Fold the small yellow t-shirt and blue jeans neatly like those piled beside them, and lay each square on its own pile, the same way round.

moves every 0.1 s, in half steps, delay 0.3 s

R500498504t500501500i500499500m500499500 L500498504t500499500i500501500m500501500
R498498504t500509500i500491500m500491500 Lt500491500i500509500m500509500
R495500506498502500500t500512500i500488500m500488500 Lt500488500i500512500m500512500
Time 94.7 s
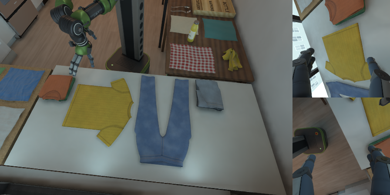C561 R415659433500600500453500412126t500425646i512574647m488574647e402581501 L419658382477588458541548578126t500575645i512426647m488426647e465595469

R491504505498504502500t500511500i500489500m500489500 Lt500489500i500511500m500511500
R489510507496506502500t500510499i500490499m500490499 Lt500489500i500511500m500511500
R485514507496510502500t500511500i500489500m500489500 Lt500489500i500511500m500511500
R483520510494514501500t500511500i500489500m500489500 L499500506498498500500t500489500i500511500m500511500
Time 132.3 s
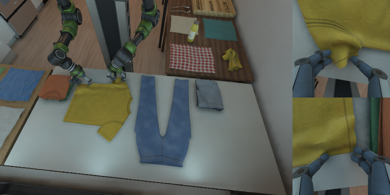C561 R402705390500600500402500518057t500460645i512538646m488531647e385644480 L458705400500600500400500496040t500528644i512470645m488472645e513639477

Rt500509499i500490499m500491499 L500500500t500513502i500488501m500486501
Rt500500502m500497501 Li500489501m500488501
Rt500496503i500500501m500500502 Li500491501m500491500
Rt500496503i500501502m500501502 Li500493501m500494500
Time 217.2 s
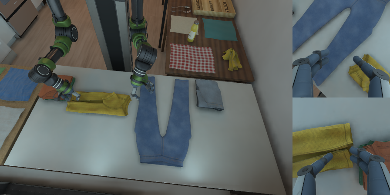C561 R394697357497600501401497513042t500470646i512529647m488529647e384648444 L505671349524595481418509444059t500539646i512462647m488462647e493648450

R500514502 L578502465490478495500
R500520502 L589502474490476495500
R500524502 L600502481492472495500
R500524502 L609502494495470493500
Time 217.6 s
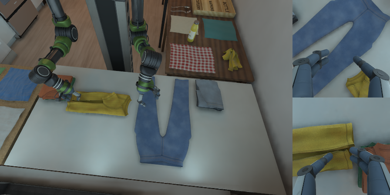C561 R395698357498600500400498509042t500470646i512529647m488529647e384648444 L514671340528594478424508436059t500539646i512462647m488462647e494649443

R500524502 L616500503495468493500
R500520502 L619502515495468493500
R500516502 L620500525495468493500
R502510502t500503499i500497499m500497499 L615502535497468494500
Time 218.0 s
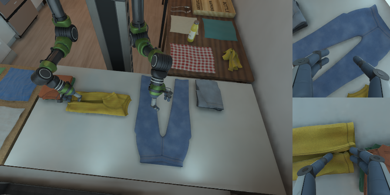C561 R395702357498600500400498509042t500470646i512529647m488529647e384648444 L532672337534592480435507424059t500539646i512462647m488462647e495649438

R504506502t500510497i500493498m500492498 L611502543497470494500
R504506502t500515496i500488497m500488497 L602502548496470496500
R506504501t500515495i500488497m500488497 L594502551498472496500
R506502501t500512497i500490498m500491498 L584500550498474496500
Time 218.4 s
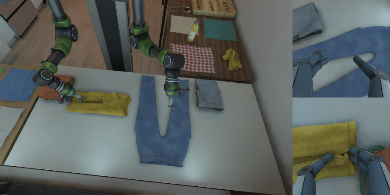C561 R395705357498600500400498509039t500471645i512528646m488528646e384648445 L552672341540590484451506413059t500539646i512462647m488462647e497649436

R506500501t500508498i500492499m500493499 L572500549498478496500
R506500501t500506499i500493499m500494499 L553498539498484496500
R506500501t500505500i500494500m500494500
R506500503 L509498511
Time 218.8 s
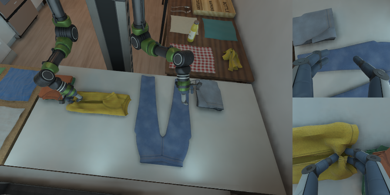C561 R396705357498600500400498509011t500487641i512516643m488515643e384648445 L568673349544589490465506406059t500539646i512462647m488462647e498649435

Rt500501501i500498501m500498501
Rt500499502i500500501m500500501
R500500502t500497502i500501501
Rt500497502i500502501m500501501
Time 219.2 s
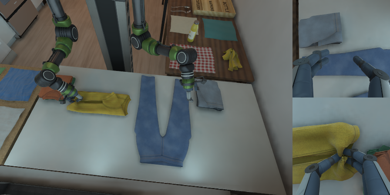C561 R397705357498600500400498509002t500491641i512510643m488511644e385648444 L573673353545589491470506405059t500539646i512462647m488462647e498649435

Rt500497502i500502502m500502501
Rt500496502i500503502
Rt500499501i500501501m500500501
Rt500504499i500497500m500496499
Rt500510496i500492498m500491497
Rt500511495i500491497m500490496
Rt500510496i500492497 L500498502
hold
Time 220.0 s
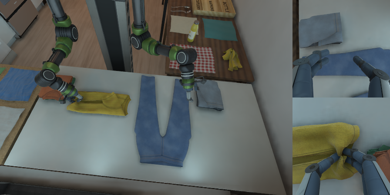C561 R397705357498600500400498509005t500489643i512511645m488512646e385648444 L573673353545589491470506405059t500539646i512462647m488462647e498649436

R500500502m500492498
R502492502500500502500
R504484502500500504500i500493498
R506476501499500506500t500508497m500492497
R508470501501500506500
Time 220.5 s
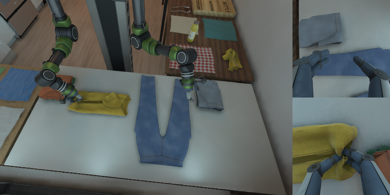C561 R397705357498600500400498509000t500494642i512507644m488508645e385648444 L573673353545589491470506405059t500539646i512462647m488462647e498649436

R510466501501500508500t500509496i500493497m500492496
R514464501501500510500i500492497
R516462500501500510500m500491497
R520460500501500510500
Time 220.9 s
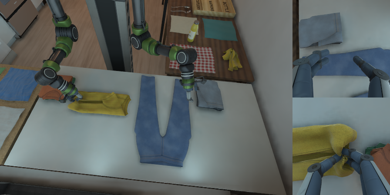C561 R398701357495600500401495509000t500494642i512507645m488508645e385648444 L573673353545589491470506405059t500539646i512462647m488462647e498649436

R524458500501500510500
R528458501501500510500m500491496
R530458499501500512500t500510496
R534458499501500512500
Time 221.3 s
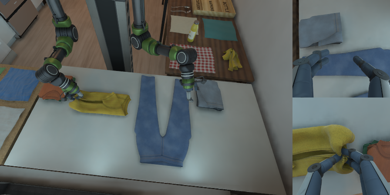C561 R401695356489599501401488509000t500494642i512507645m488507645e385648443 L573673353545589491470506405059t500539646i512462647m488462647e498649436

R540456500501500512500
R544458498501500512500i500491496
R548458499501500512500m500490496
R550462499501500512500
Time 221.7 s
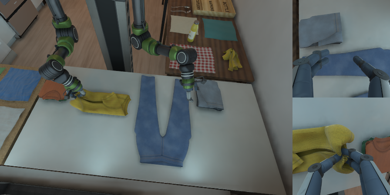C561 R406688356481598502402481509000t500494643i512507645m488507645e386648441 L573673353545589491470506405059t500539646i512462647m488462647e498649436

R555464497501500514500
R556466499501500514500
R560470498501500514500
R562472498501500514500
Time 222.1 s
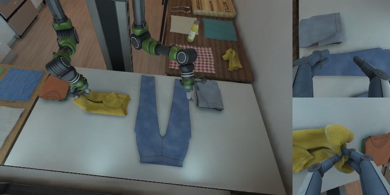C561 R415681355474597502404474509000t500494643i512507645m488508646e389647436 L573673353545589491470506405059t500539646i512462647m488462647e498649436

R564476498501500514500
R564482498501500514500
R566486498501500514500
R566492498503500514500
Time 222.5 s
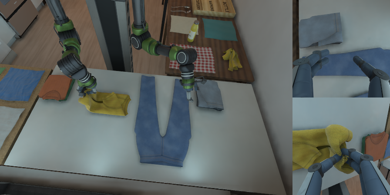C561 R425676355466594503407466509000t500494643i512507645m488508646e394646430 L573673353545589491470506405059t500539646i512462647m488462647e498649436

R566496498501500512500
R564500498501500512500
R560504498501500512500
R558508497501500514500
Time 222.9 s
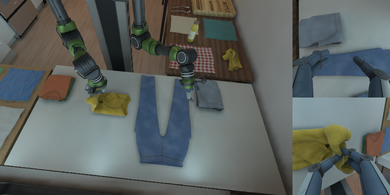C561 R436674354458590504410457508000t500494643i512507645m488508646e400643424 L573673353545589491470506405059t500539646i512462647m488462647e498649436

R556514499501500514500
R554518499501500514500
R550522501501500512500
R546524498501500512500
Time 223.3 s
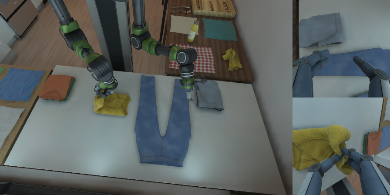C561 R446675353450587505414450508000t500494643i512507645m488508646e408640420 L573673353545589491470506405059t500539646i512462647m488462647e498649436

R542526500501500512500
R538528500501500512500
R534530499499500510500
R530532501499500510500
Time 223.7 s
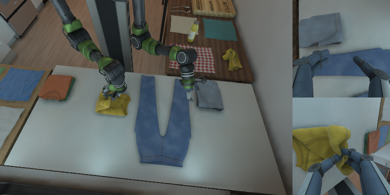C561 R455679353443582506418443508000t500494643i512507645m488508646e415636416 L573673353545589491470506405059t500539646i512462647m488462647e498649436

R526532500501500510500
R522530500501500510500
R518530502501500510500
R516530501499500508500
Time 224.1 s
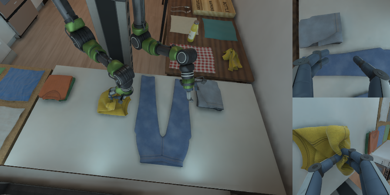C561 R460684352438579506422438508000t500494643i512507645m488508646e421633413 L573673353545589491470506405059t500539646i512462647m488462647e498649436

R512530501499500508500
R510528501499500506500
R508526501499500506500
R506522503501500506500
